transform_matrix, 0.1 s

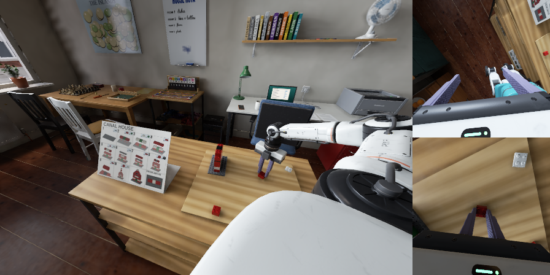R 231 -651 43, 0 -1 -100, -99 10 0, 29. L 358 257 494, 0 0 -100, 0 -100 0, 128. Base. Head -49 33. Camera 128 -67 596, 55 -64 -55, -76 -65 0
right matrix: -0.100 -0.995 -0.001 0.231 -0.995 0.100 -0.007 -0.651 0.007 0.001 -1.000 0.043; gripper: 0.029
left matrix: 1.000 0.002 0.001 0.358 0.002 -1.000 -0.001 0.257 0.001 0.001 -1.000 0.494; gripper: 0.128
base: 0.000 0.000 0.000
head: -0.861 0.578

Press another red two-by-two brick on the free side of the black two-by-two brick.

right matrix: -0.107 -0.994 -0.002 0.232 -0.994 0.107 -0.007 -0.651 0.007 0.001 -1.000 0.041; gripper: 0.000
left matrix: 1.000 0.002 0.001 0.358 0.002 -1.000 0.000 0.257 0.001 0.000 -1.000 0.494
head: -0.859 0.577
